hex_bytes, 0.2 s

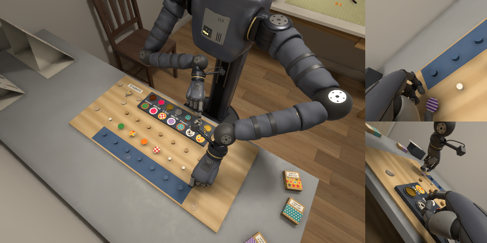R 72 732 532, -6 94 -34, -14 -34 -93, 0, tips 33 78 94, 29 110 121, 5 41 64, -10 37 58, -22 37 55. L 66 730 221, 0 100 0, 57 0 82, 20, tips 17 -22 106, 17 -71 108, 6 -43 74, -9 -40 66, -21 -39 59. Base. Camera 1582, 0 84 54, 100 -1 0

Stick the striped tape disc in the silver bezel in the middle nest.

800800800800800800FFF8008008008008008008008008008008008008008008007F980A888800800800D1D8007FF8008008028008007F37FF7F38017FF80A7FF800800800800
